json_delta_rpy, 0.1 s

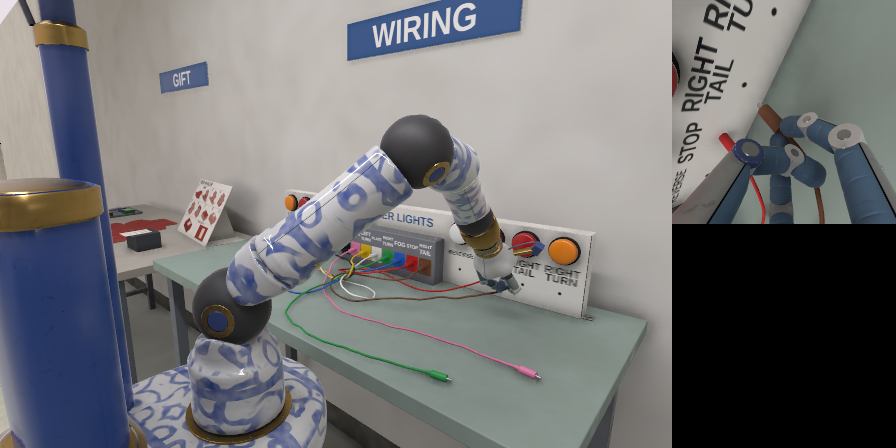R 668 -220 70, 64 -13 -75, -74 13 -66, 13, tips 0 26 111, 8 0 143, -9 0 143. Base. Camera -279 -465 426, 76 61 -22, 62 -78 -1

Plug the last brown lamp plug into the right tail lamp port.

{"arm": {"position": {"x": 5.8, "y": -1.4, "z": -5.9}, "rotation": {"roll": -0.1, "pitch": 0.3, "yaw": 1.3}, "grip": 0.00}}
